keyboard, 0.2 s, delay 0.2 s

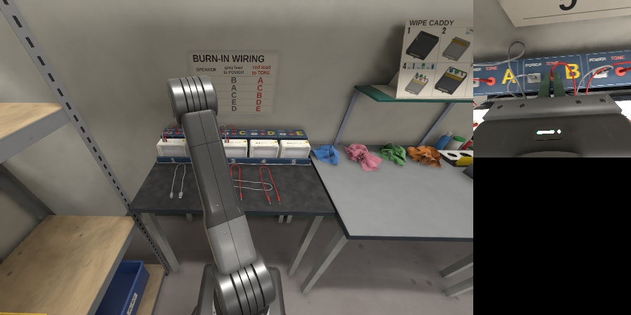R -177 470 867, 1 79 61, 100 0 -2, 6. Base. Head 3 38. Camera 623, 0 62 79, 100 0 0

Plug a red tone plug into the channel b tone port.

> d1 f5 x6
